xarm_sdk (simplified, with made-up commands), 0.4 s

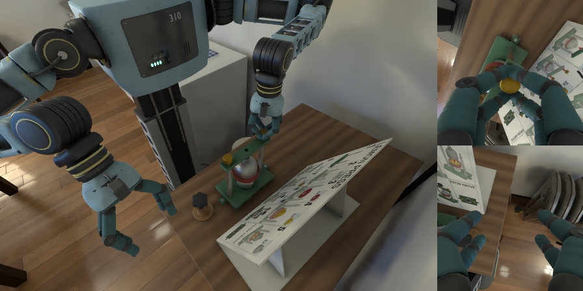R 444 -277 260, 49 10 -86, 20 -98 0, 69, tips 19 -43 131, 19 42 131, -19 43 131, -19 -42 131. L 392 104 207, 0 0 -100, 89 46 0, 0, tips 19 3 129, 19 -5 130, -19 -4 130, -19 5 130. Base. Camera 655 -251 620, -56 40 -73, 64 76 -7
right.set_servo_cartesian([444.0, -277.3, 260.2, 179.8, -30.2, 11.5])
right.set_gripper_position(528)
right.move_thumb(18.6, -43.2, 130.9)
right.move_index(18.6, 42.4, 131.0)
right.move_middle(-18.6, 42.8, 131.1)
right.move_ring(-18.6, -42.4, 131.0)
left.set_servo_cartesian([391.7, 104.5, 207.4, 179.9, 0.0, 117.7])
left.set_gripper_position(0)
left.move_thumb(19.0, 3.5, 129.4)
left.move_index(18.6, -5.5, 130.5)
left.move_middle(-18.6, -4.3, 130.3)
left.move_ring(-18.6, 4.8, 130.5)
base.move(0.0, 0.0, 0.0)

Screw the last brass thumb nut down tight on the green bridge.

right.set_servo_cartesian([444.2, -277.2, 260.2, 179.8, -30.2, 11.5])
right.set_gripper_position(527)
right.move_thumb(18.6, -42.7, 131.4)
right.move_index(18.6, 43.3, 130.6)
right.move_middle(-18.6, 42.8, 130.6)
right.move_ring(-18.6, -43.3, 130.6)
left.set_servo_cartesian([391.9, 104.5, 207.0, 179.8, -0.2, 58.4])
left.move_thumb(18.6, -24.1, 109.5)
left.move_index(18.6, 35.4, 93.5)
left.move_middle(-18.6, 36.2, 93.4)
left.move_ring(-18.6, -36.1, 93.5)
base.move(0.0, -0.1, 0.0)
